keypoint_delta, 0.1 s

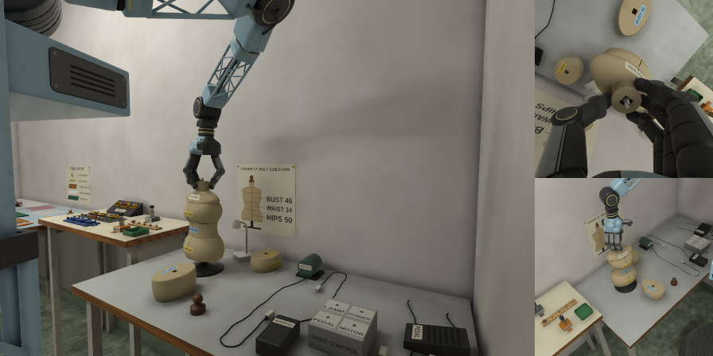R -239 85 1063, -6 100 0, -100 -6 5, 38, tips 0 -29 176, 30 24 178, 0 32 178, -30 15 175. Camera 415, 0 6 100, 100 0 0

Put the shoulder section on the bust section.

R500500500485500500515502498t500510497i500494498m500488497r500500500
